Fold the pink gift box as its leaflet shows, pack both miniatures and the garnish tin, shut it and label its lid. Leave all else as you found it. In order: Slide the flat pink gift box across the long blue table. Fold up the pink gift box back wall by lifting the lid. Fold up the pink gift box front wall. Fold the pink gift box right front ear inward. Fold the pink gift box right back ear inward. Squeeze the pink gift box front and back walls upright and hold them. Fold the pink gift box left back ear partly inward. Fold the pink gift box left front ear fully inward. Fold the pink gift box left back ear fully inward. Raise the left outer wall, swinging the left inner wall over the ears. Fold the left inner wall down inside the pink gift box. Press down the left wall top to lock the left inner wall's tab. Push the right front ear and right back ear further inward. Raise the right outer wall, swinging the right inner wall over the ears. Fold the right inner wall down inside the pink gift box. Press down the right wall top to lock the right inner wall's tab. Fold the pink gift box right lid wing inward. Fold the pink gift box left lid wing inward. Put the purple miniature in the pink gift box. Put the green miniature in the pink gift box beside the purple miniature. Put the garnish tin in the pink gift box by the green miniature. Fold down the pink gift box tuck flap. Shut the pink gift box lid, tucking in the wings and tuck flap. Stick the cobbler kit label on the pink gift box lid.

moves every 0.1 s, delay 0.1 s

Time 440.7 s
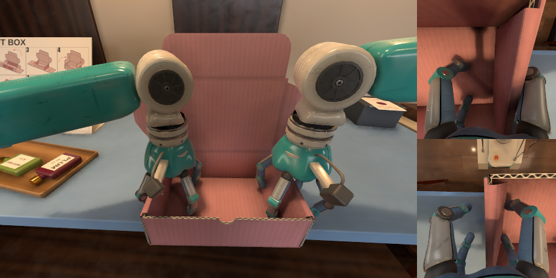C532 R534565305500600500431500573076t500459624i548500623m500548623r459500623e602499282 L482568310496600500427496432080t500546623i547500623m500453623r453500623e418518283 E502531

Rt500505500m500501500r505500500
Rt500506500i500500499r505500500
Rt500506500i500500499r505500500 Lm500502500r501500499
Rt500506500r505500500
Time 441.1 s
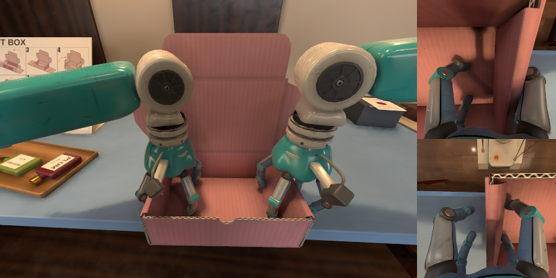C532 R534565305500600500431500573070t500466624i548500623m500549623r464500623e602499282 L482568310496600500427496432080t500546623i547500623m500453623r453500623e418518283 E502531

Rt500506500r506500500
Rt500506500i500500501r506500500
Rt500506500r506500500
Rt500506500r506500500 Lr499500501
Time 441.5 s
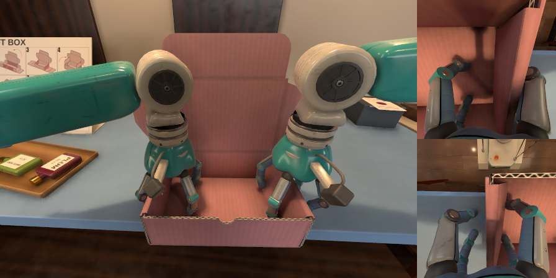C532 R534565305500600500431500573064t500472624i549500623m500549623r470500623e602499282 L482568310496600500427496432080t500546623i547500623m500453623r454500622e418518283 E502531

Rt500506500r506500500
Rt500506500r506500500
Rt500506500r506500500
Rt500506500r506500500
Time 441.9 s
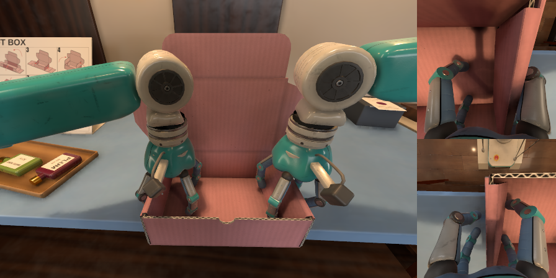C532 R534565305500600500431500573056t500480624i549500623m500549623r477500623e602499282 L482568310496600500427496432080t500546623i547500623m500453623r453500623e418518283 E502531

Rt500506500r506500500
Rt500506500r506500500 Lr501500500
Rt500506500r506500500 Lm500503501
Rt500506500r506500500
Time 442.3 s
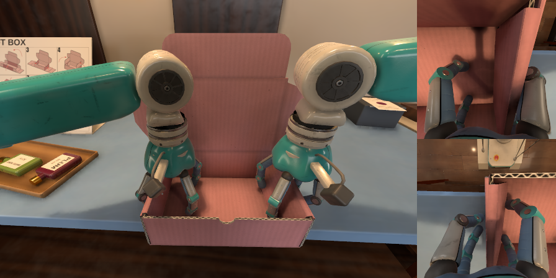C532 R534565305500600500431500573050t500486624i549500623m500549623r483500624e602499282 L482568310496600500427496432080t500546623i547500623m500453623r453500623e418518283 E502531

Rt500506500r506500500
Rt500506500r506500500 Lr501500500
Rt500501499r507500499
Rr507500500 Lm500503500
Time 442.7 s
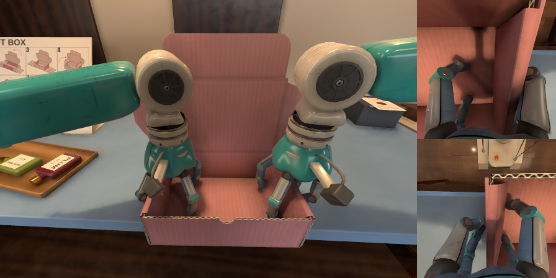C532 R534565305500600500431500573044t500492625i549500623m500549623r490500624e602499282 L482568310496600500427497432080t500546623i547500623m500453623r453500623e418518283 E502531

Rt500502498i499500500m500499500r507500499 Lr501500500
Rt500516492i481500498m500481498r517500489
Rt500525484i465500491m500465491r529500475
Rt500525483i464500490m500464490r530500472 Lr501500500
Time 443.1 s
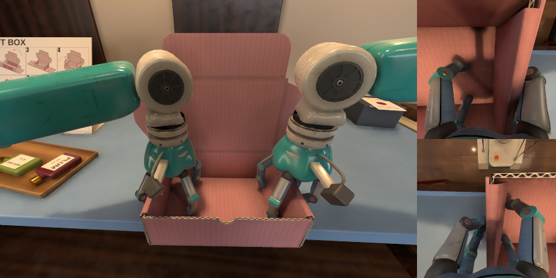C532 R534565305500600500431500573041t500493623i547500623m500547623r493500625e602499282 L482568310496600500427497432080t500546623i547500623m500453623r453500623e418518283 E502531

Rt500522485i472500493m500472493r527500477
Rt500523482i476500493m500475493r529500474
Rt500525481i478499492m500478492r531500471 Lr501500500
Rt500526479i479499491m500479491r533500468
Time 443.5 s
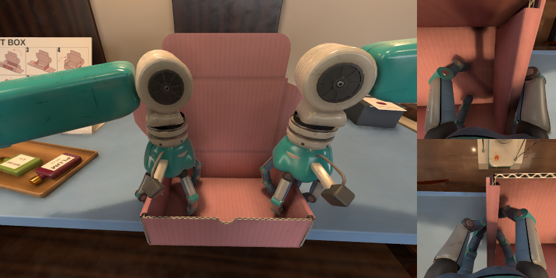C532 R535565305500600500431500573020t500495623i528500621m500529621r495500623e602499282 L482568310496600500427497432080t500546623i547500623m500453623r453500623e418518283 E502531

Ri482499492m500482492
Rt500532478i483499492m500483492r543500468
hold
R499499501
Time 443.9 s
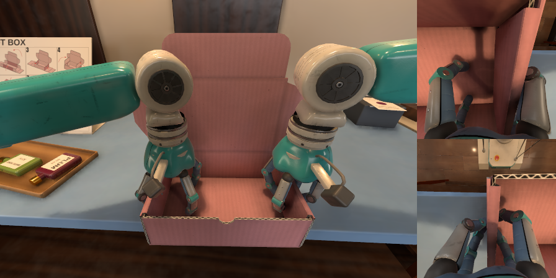C532 R535565305500600500431500573012t500496624i520500619m500521619r495500625e602499282 L482568310496600500427497432080t500546623i547500623m500453623r453500623e418518283 E502531

R499502501t500532475i483499491r544500461
R500505500500500497500m500483491r544500459
R500509500500500493500
R501514500500500490500
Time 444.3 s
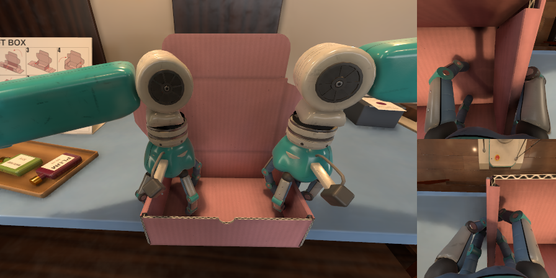C532 R534565305502600500431501573011t500496625i520500619m500521619r495500627e601499283 L482568310495600500427497432080t500546623i547500623m500453623r453500623e418518283 E502531

R502517499499500490500i482500490m500483490
R503518499499500492500m500483491
Ri483500491
hold
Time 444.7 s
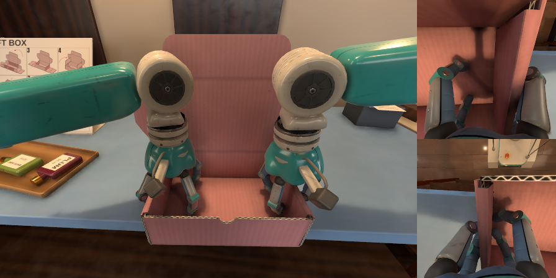C532 R534566305514599501432509572011t500496625i520500618m500520618r495500627e595499286 L482568310496600500427497431079t500546623i547500623m500454623r453500623e418518283 E502531

hold
R506518499 Li496500501m500502499
R508520499
R508520499
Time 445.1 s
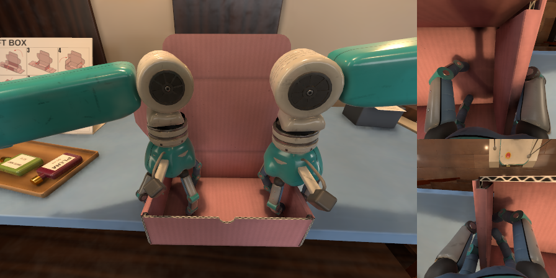C532 R534566306514599501431509572011t500496625i520500618m500520617r495500627e596499286 L482568310496600500428497431078t500546623i547500623m500455623r453500623e418519283 E502531

Rm500484493 Lm500498501
Lm500497501
hold
L498509501t500501499i495500502
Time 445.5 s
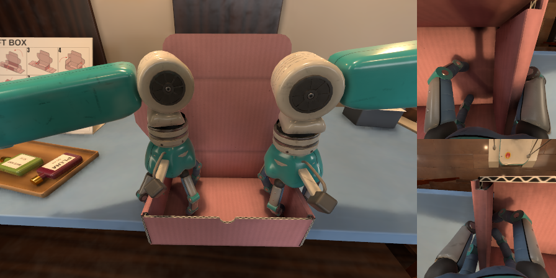C532 R535567305514599501431509572011t500496625i520500617m500520617r495500627e596499285 L483568310495600500428497431077t500546623i547500623m500456623r453500623e418518283 E502531

R507514499498501500500i483500492 L498504501m500496500
R506512499498501501500 L497499501
R505510499499501502500e506502497 L498494500i495500502m500497500
R504508499499501503500 L499488500t500500501m500499500r499500500
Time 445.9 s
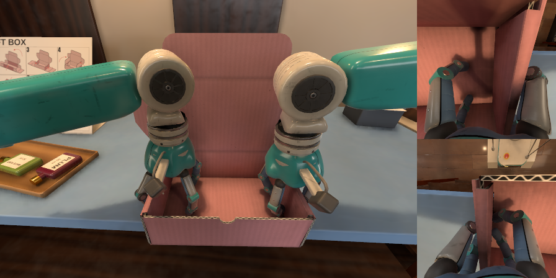C532 R534567305511599500431508572011t500496625i520500618m500520618r495500627e597499284 L482567309494600500428495431081t500547622i545500624m500453623r454500623e418518283 E502531

R503506499499500503500 L500476497i500500499m500501500e497483510
R502504499500500503500 L500467494i503500499m500501500e493472516
R501502499500501503500 L500464493t500499500e493467518
R501500501499501504500 L502466495i503500499e495465518
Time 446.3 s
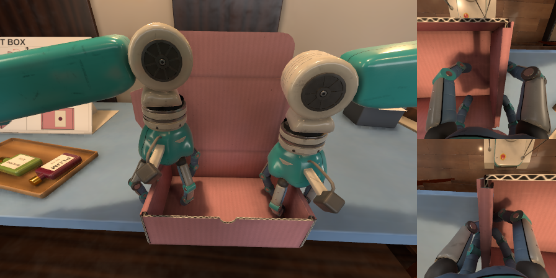C532 R535567305507600500431504572011t500496625i520500618m500520618r495500627e599499283 L481559308492600501428495431081t500547623i543500624m500453623r453500623e417512287 E502531

R502500510m500483491 L509474513499501498500e503462518
R503500521500501501500 L517484532499501496500e514471514
R502500526 L524492539500501495500i501500500
R503500527500501500500 L530499534500502496500
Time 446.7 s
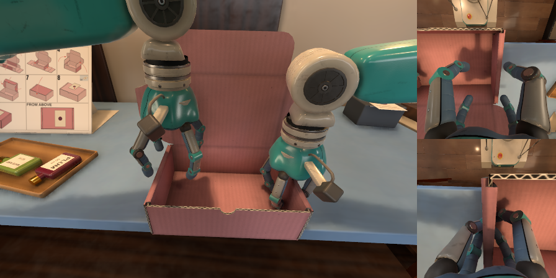C532 R535567309504600500432503573011t500496625i520500619m500520619r495500627e599498283 L485548314495600500427497431080t500546623i546500623m500453623r453500623e418497294 E502531

R503500526500502500500 L536508521500501497500
R503500524 L538515508
R502500515 L525511501
L509504499
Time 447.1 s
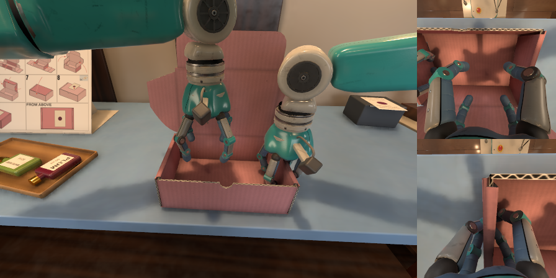C532 R536567321504600499433503574011t500496625i520500619m500520619r495500627e595497285 L501552323499600500426499433080t500546623i547500623m500453623r453500623e436496295 E502531

L500500499
hold
hold
hold
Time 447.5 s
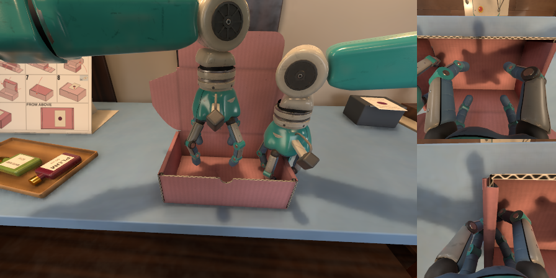C532 R536567322504600500433503574011t500496625i520500619m500520619r495500627e595497285 L502552323499600500426500433080t500546623i547500623m500453623r453500623e436497295 E502531

Rt500518489i491500496m500491496r526500484 L501516506500502500500
R500499499501500501500t500499500i499500500m500499500r501500500 L502531512500503500500
R501496500506500501500t500499500i502500500m500502500r498500498 L502532510
R503492501511501501500t500498499i503500500m500503500r497500497 L501524505
